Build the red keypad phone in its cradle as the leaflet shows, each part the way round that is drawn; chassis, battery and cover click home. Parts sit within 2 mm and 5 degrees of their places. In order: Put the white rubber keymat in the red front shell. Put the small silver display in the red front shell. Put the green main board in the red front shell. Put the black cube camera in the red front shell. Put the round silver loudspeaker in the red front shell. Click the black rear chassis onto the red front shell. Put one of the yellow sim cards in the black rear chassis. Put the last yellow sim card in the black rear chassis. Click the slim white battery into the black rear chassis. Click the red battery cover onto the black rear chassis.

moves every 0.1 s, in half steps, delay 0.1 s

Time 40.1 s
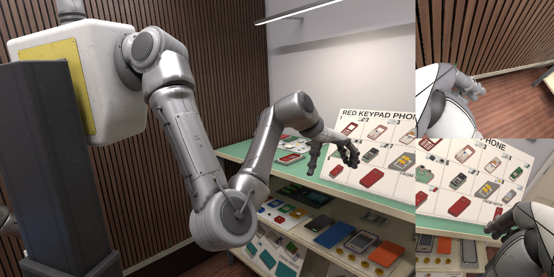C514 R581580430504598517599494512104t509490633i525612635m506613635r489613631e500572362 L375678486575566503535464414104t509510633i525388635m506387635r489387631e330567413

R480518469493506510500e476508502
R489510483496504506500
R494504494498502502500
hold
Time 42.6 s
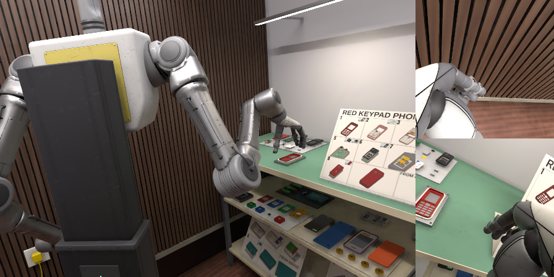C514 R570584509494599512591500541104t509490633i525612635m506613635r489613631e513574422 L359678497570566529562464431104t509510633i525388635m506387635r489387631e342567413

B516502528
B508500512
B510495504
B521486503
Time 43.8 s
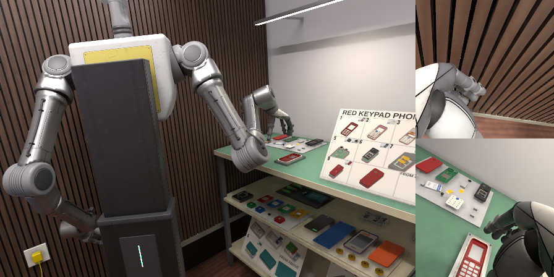C514 R575584553493599512586500552104t509490633i525612635m506613635r489613631e527574460 L367678518566566536570464438104t509510633i525388635m506387635r489387631e358567432

B503498500
B504498501
B505497501
B506496501
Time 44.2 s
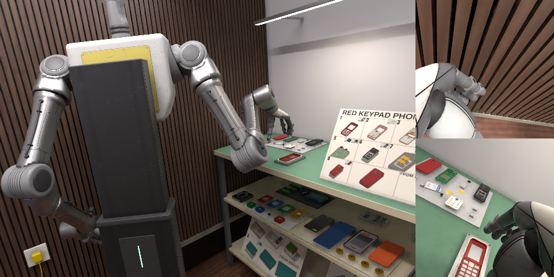C514 R576584554493599512586500552104t509490633i525612635m506613635r489613631e528574461 L367678518566566536570464438104t509510633i525388635m506387635r489387631e359567433

B506496501
B506496501
B507496501
B508495501
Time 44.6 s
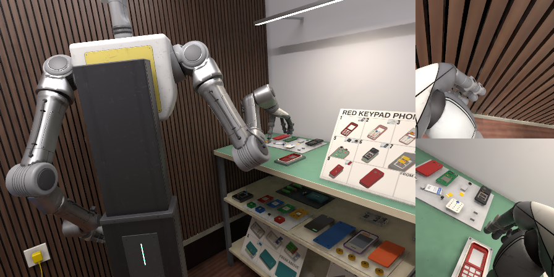C514 R577584556493599512586500552104t509490633i525612635m506613635r489613631e530574464 L368678520566566537570464439104t509510633i525388635m506387635r489387631e361567435

B509494502
B509494502
B509494502
B509494501
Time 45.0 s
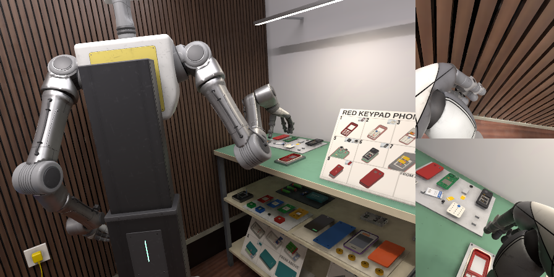C514 R579584561493599512585500552104t509490633i525612635m506613635r489613631e532574468 L370678524566566537570464439104t509510633i525388635m506387635r489387631e363567439

B510494501
B510494502
B509494502
B509494502
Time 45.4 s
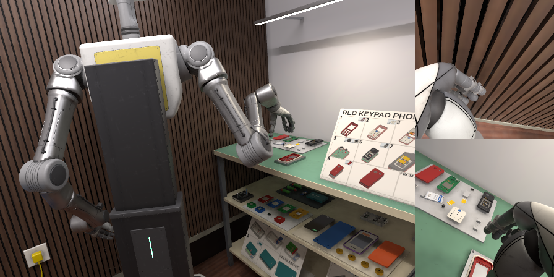C514 R581584565493599512585500553104t509490633i525612635m506613635r489613631e534574473 L373678528566566537571464439104t509510633i525388635m506387635r489387631e366567442

B509495501
B509495501
B508495501
B508495502
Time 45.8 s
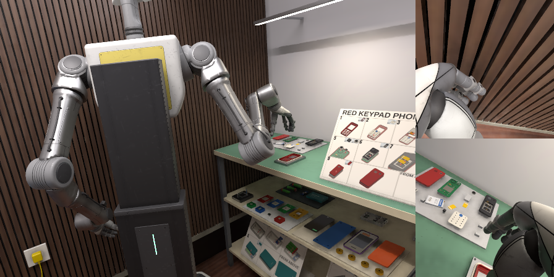C514 R583584570493599512585500553104t509490633i525612635m506613635r489613631e537574477 L375678531565566537571464439104t509510633i525388635m506387635r489387631e368567446

B507495502
B506496501
B506496501
B505497501
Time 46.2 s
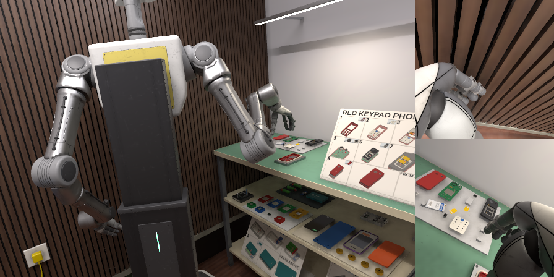C514 R584584574493599512585500553104t509490633i525612635m506613635r489613631e539574480 L376678534565566538571464440104t509510633i525388635m506387635r489387631e370567449

B504497501
B503498500
B503498500
hold
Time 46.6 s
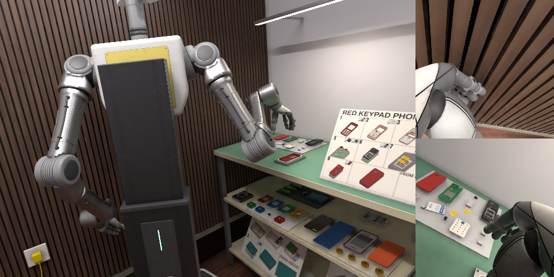C514 R585584576493599512584500554104t509490633i525612635m506613635r489613631e540574482 L377678536565566538571464440104t509510633i525388635m506387635r489387631e372567450

hold
hold
B501499501
B502499501
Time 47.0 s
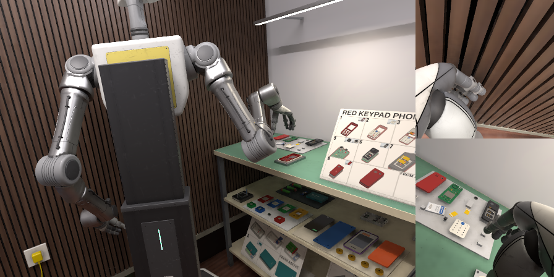C514 R585584576493599512584500554104t509490633i525612635m506613635r489613631e540574483 L378678536565566538571464440104t509510633i525388635m506387635r489387631e372567451

B503498500
B504498500
B504497501
B504497501
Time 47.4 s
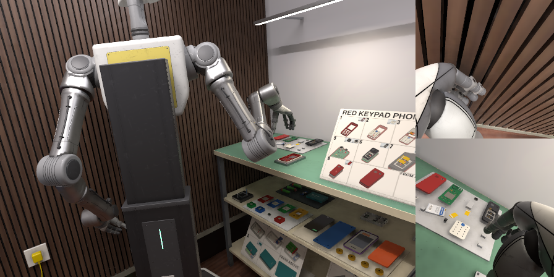C514 R586584577493599512584500554104t509490633i525612635m506613635r489613631e541574484 L378678537565566538571464440104t509510633i525388635m506387635r489387631e373567452

B504497501
B505498501
B504498501
B503498500
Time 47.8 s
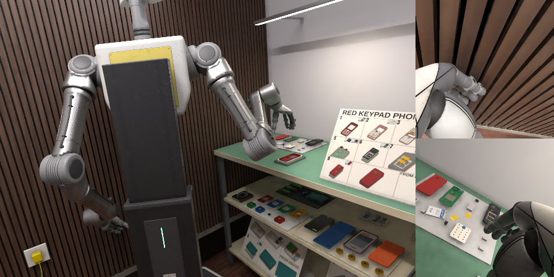C514 R587584580492599512584500554104t509490633i525612635m506613635r489613631e542574486 L379678539565566538572464440104t509510633i525388635m506387635r489387631e374567453

B503498500
hold
hold
hold
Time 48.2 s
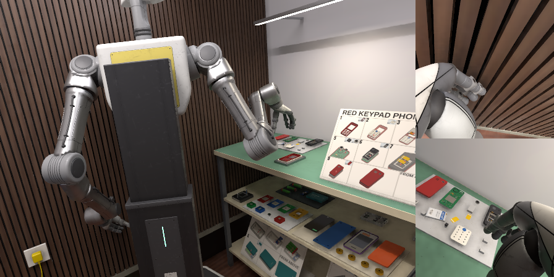C514 R587584581492599512584500554104t509490633i525612635m506613635r489613631e542574487 L380678540565566538572464440104t509510633i525388635m506387635r489387631e374567455

hold
hold
hold
hold
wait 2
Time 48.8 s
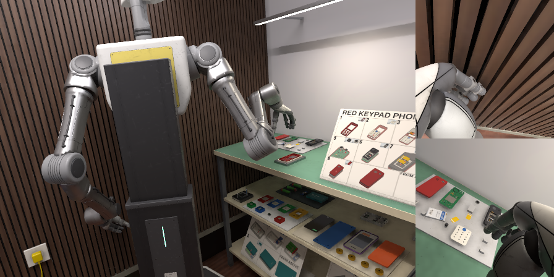C514 R587584581493599512584500554104t509490633i525612635m506613635r489613631e542574487 L380678540565566538572464440104t509510633i525388635m506387635r489387631e374567455

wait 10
B500496505
B502486519
B505473537
B507463550
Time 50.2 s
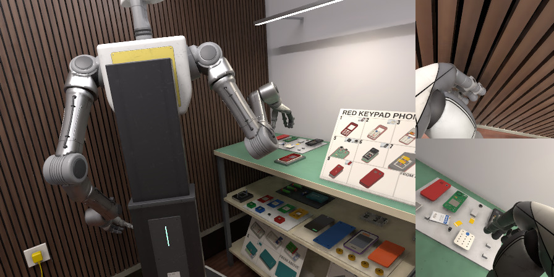C514 R587583586493599512582499557104t509490633i525612635m506613635r489613631e545574490 L381678538564565541573464443104t509510633i525388635m506387635r489387631e378567453

B506461552
B505468543
B503482526
hold
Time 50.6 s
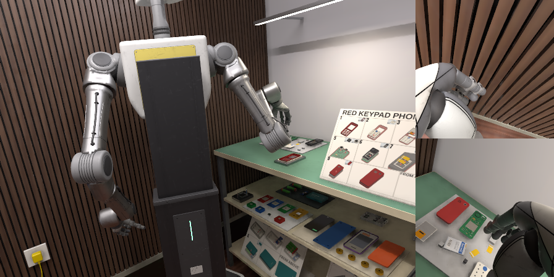C514 R591585609490599510574501567104t509490633i525612635m507613635r489613631e560574507 L393677533557566549581464453104t509510633i525388635m506387635r489387631e399567448

hold
hold
hold
hold
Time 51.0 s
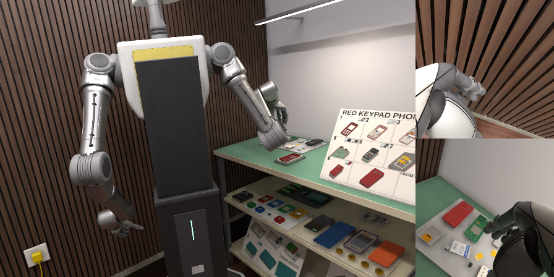C514 R588583609491599510573500568104t509490633i525612635m506613635r489613631e561574510 L391678532558565549581464454104t509510633i525388635m506387635r489387631e401567448

hold
hold
hold
hold
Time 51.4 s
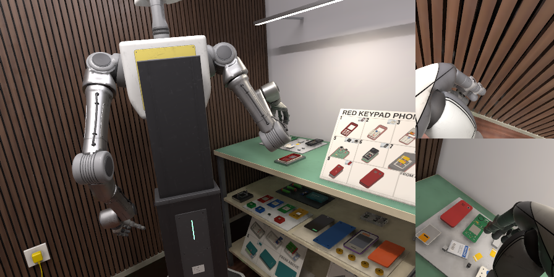C514 R589584610490599510574500568104t509490633i525612635m506613635r489613631e561574510 L392678533557566549581464454104t509510633i525388635m506387635r489387631e401567448

hold
hold
Ri498500500m499491500r500498500
Ri496500500m499468493r499473500
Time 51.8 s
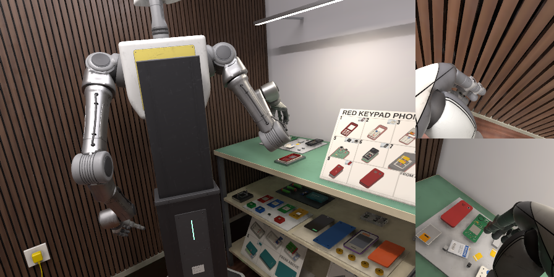C514 R589584609491599510574500568104t509490633i525612635m506613635r489613631e561574509 L392678533557566549581464454104t509510633i525388635m506387635r489387631e401567448

Ri493500500m499444471r499442481
Ri493500500m501448453r500437454
Rm502468454r501461446
Rr502486463
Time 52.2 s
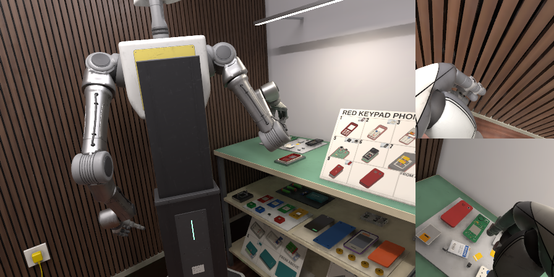C514 R589584609491599510574500568076t509490633i517611635m506552598r488548600e561574509 L392678533557566549581464454104t509510633i525388635m506387635r489387631e401567448

hold
Rm500500497r501499493
hold
hold
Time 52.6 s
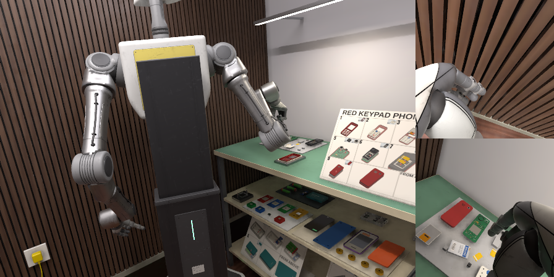C514 R589584609491599510574500568073t509490633i516612634m507547581r490543574e561574509 L392678533557566549581464454104t509510633i525388635m506387635r489387631e401567448

hold
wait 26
R516522495500506500500t500503501i500494502
R537546491500514500500t501507501i500490502
R551570488500518500500t501510501i500488501
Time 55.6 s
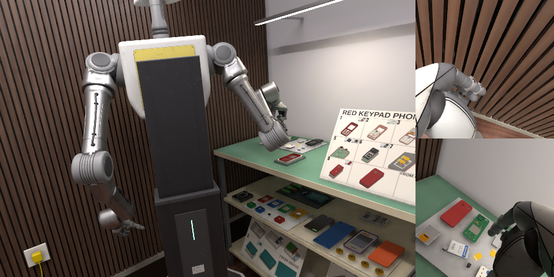C514 R590585609491599510574500567073t509490633i516611634m507547580r490543572e560574509 L392678533557566549581464454104t509510633i525388635m506387635r489387631e401567448

R557582486500520498500t502511500i500489500
R557590484500520498500t502509500i500491498
R547588487500518498500t502509498i500491495
R529574492t502509495i500496497
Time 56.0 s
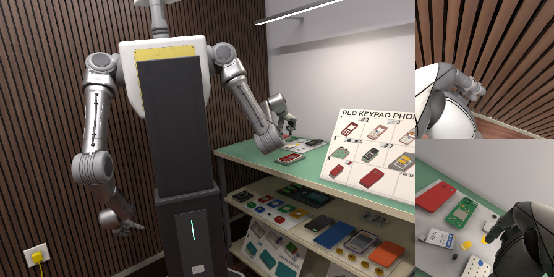C514 R602601606492599511583501556052t511503634i516596635m507547580r490543572e555576507 L392678533557566549581464454104t509510633i525388635m506387635r489387631e401567448

R512552499i500496495
R500526500500502498500t501503496
R498508500t500503500i500496499r500500499
Rt501511499i501489499m500500497r500500497
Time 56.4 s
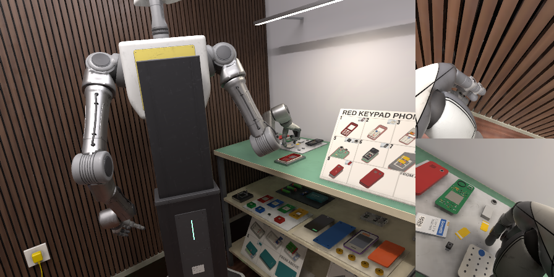C514 R606613606493599511585500552039t513512629i516588630m507547580r490543572e551578508 L392678533557566549581464454104t509510633i525388635m506387635r489387631e401567448

Rt500501499i500500499m500499500r500501500
R498500500t500498498i500503499m500500501r500500501
R498506502502500500500
R496512504
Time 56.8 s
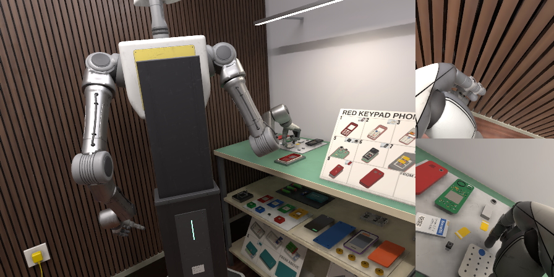C514 R606613605493599511585500552034t513516628i517586629m507547580r490544571e550578508 L392678533557566549581464454104t509510633i525388635m506387635r489387631e401567448

R496514504
R496512502
hold
hold
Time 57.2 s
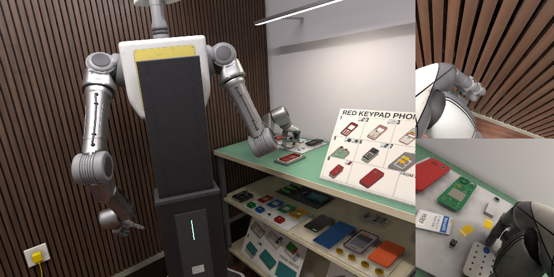C514 R605616606493599512585500552038t513513628i516588629m507547581r490543572e549579508 L392678533557566549581464454104t509510633i525388635m506387635r489387631e401567448

hold
Rt501504496i500496496
Rt502508495i500493495
Rt502510495i500491495
Rt502509498i501490498
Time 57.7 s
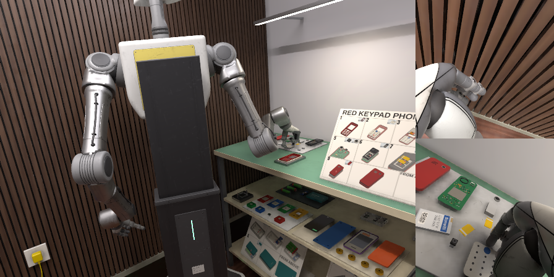C514 R605616606493599512585500552030t514519624i517583625m507547581r490543572e549579508 L392678533557566549581464454104t509510633i525388635m506387635r489387631e401567448

Rt500500502i500501500
Rt499497504i500499500m500500498r500500498
Rt499499503i500498499m500500496r500500497
Rr500500497
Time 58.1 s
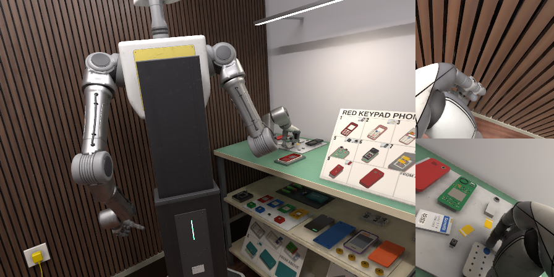C514 R605616606493599512585500552028t514519625i517580624m507547580r490543571e549579508 L392678533557566549581464454104t509510633i525388635m506387635r489387631e401567448

R498498502t500504497i501495498m500500497r500500497
R498492502t500504497m500500497r500500497
R498488502t500504497m500500497r500500497
R498486502t500503499m500500497r500500497
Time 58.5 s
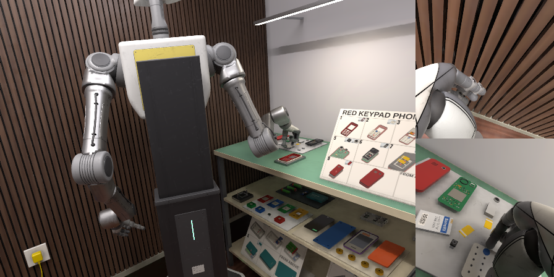C514 R605615606493599512585500552027t514520624i517578623m507548575r490543567e549579508 L392678533557566549581464454104t509510633i525388635m506387635r489387631e401567448

R498488500t500504499i500496500m500500497r500500497
Rt500504499m500500497r500501498
Rt500504499m500500497r500501498
hold
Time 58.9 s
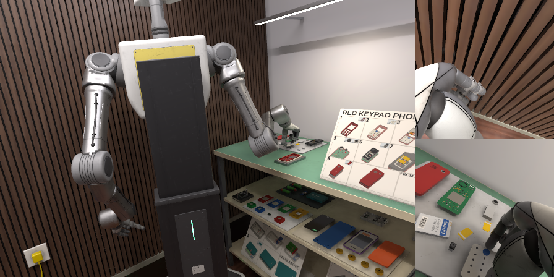C514 R605614606493599512585500552027t515520623i517578623m507548571r490544563e549579508 L392678533557566549581464454104t509510633i525388635m506387635r489387631e401567448

Rt500504499i501495499r499501499
R496486496
R495466488e511490485
R487458463e505486462
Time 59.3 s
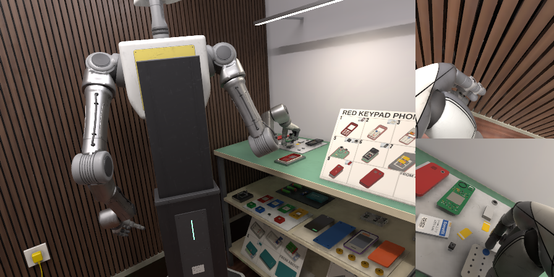C514 R605612606493599512585500552027t515520623i517578624m507548570r489545562e549578508 L392678533557566549581464454104t509510633i525388635m506387635r489387631e401567448

R471466430498500500500
R463476405e479468400
R461486397498498502500e488446383
R463492395e495428375
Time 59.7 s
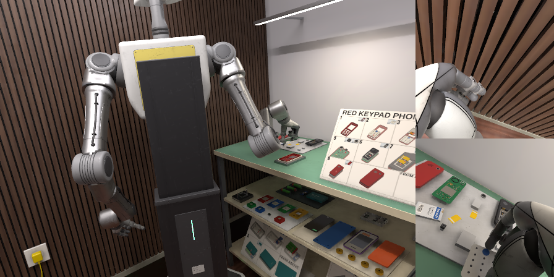C514 R599606591494599512585499552027t515520623i517578624m507548570r489545562e547574495 L392678533557566549581464454104t509510633i525388635m506387635r489387631e401567448

R461498395498498502500e491418377
R461504395498498502500e478416384
R461512395498498502500e453426398
R467520407498498502500
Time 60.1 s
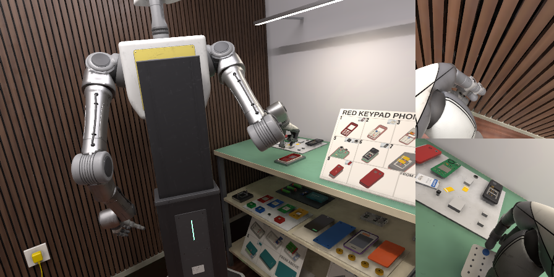C514 R591606569493599510585501553027t515520623i517578624m507548570r489545562e544559470 L392678533557566549581464454104t509510633i525388635m506387635r489387631e401567448

R473528428
R483532457498500502500
R493530483
R498520498
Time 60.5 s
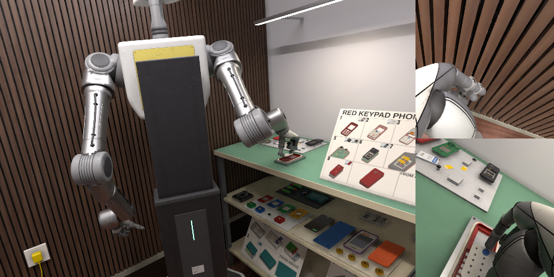C514 R587611555492599509584502554027t515520623i517578624m507548570r489545562e532551458 L392678533557566549581464454104t509510633i525388635m506387635r489387631e401567448

R500510502
hold
hold
hold
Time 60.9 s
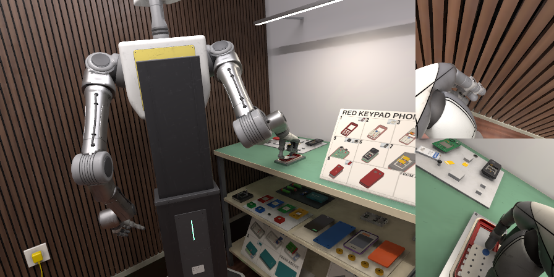C514 R587613555492599509584502554027t515520623i517578624m507548570r489545562e531551458 L392678533557566549581464454104t509510633i525388635m506387635r489387631e401567448

hold
hold
R500500504
hold
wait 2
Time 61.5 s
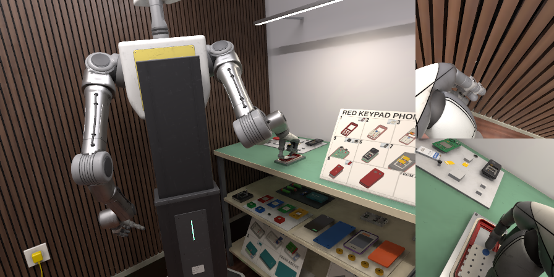C514 R587613555492599509584502554027t515520623i517578624m507548570r489545562e531552459 L392678533557566549581464454104t509510633i525388635m506387635r489387631e401567448

R498500504504500500500
R498502504506502500500
R498506504506502500500
R498510504
R496508504
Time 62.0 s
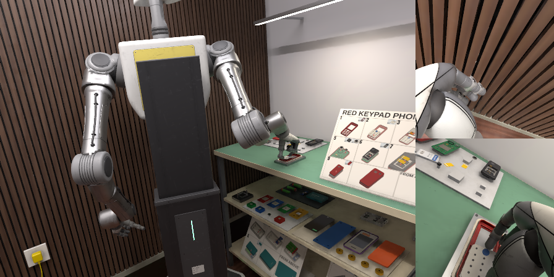C514 R586614556492599512585501553027t515520623i517578624m507548570r489545562e529552459 L392678533557566549581464454104t509510633i525388635m506387635r489387631e401567448

hold
R496498502
R496498502
R494500504
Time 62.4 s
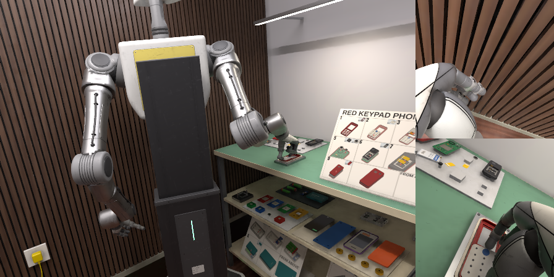C514 R586615556492599513585500553027t515520623i517578624m507548570r489545562e529553459 L392678533557566549581464454104t509510633i525388635m506387635r489387631e401567448

hold
hold
R496500504
hold
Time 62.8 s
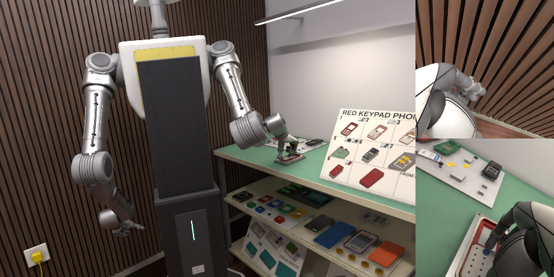C514 R586615556492599512585500553027t515520623i517578624m507548570r489545562e528553459 L392678533557566549581464454104t509510633i525388635m506387635r489387631e401567448

hold
R496498504t500502500i500497499
Rt500499500i500499500
R496498504t500499501i500501500
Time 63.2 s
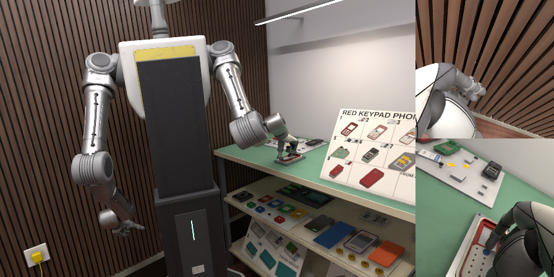C514 R585615556492599513585500553027t515520623i517579624m507548570r489545562e528553459 L392678533557566549581464454104t509510633i525388635m506387635r489387631e401567448

hold
Rt500498502i500502500
R500496500t499496503i499506502m500499504r500499503
R500486500t499496503r500499504
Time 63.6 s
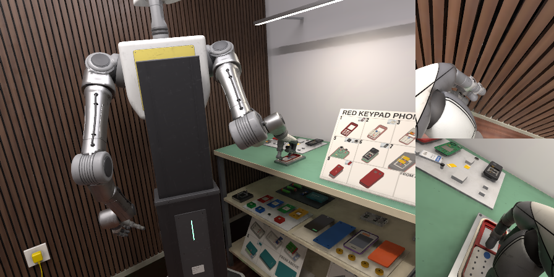C514 R585614557492599513585500553029t514519624i517580624m507548570r489545562e528553459 L392678533557566549581464454104t509510633i525388635m506387635r489387631e401567448

R500478502t500498501i500504501m500500506r500499505
R500482504t500500499m500500505r500500505
Rt500501498m500500505r500500504
Rr500500503
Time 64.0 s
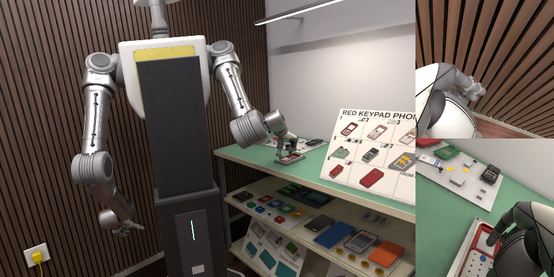C514 R585611557492599513585500553034t514516626i516585625m507547577r489544569e529552458 L392678533557566549581464454104t509510633i525388635m506387635r489387631e401567448

Rm500500502
R498496506498498500500t500501498i500498498r501500501
R499488520498490500500t500502500i500497499
R499480540500480500500t500510499i501489498m500500499r500500499
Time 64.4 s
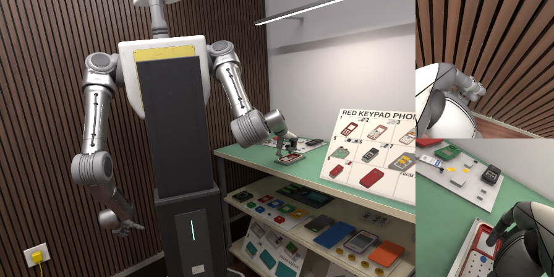C514 R585611557492599512584501554032t514517624i517584624m507547580r489544571e529552458 L392678533557566549581464454104t509510633i525388635m506387635r489387631e401567448

R500478560500470500500t501502498i500499499m500500501r500500501
R499482574500464500500t500506499i501494498m500500499r500500499
R498486580500460500500t499497499i499505500m500500501r500500501
R496488580500460500500
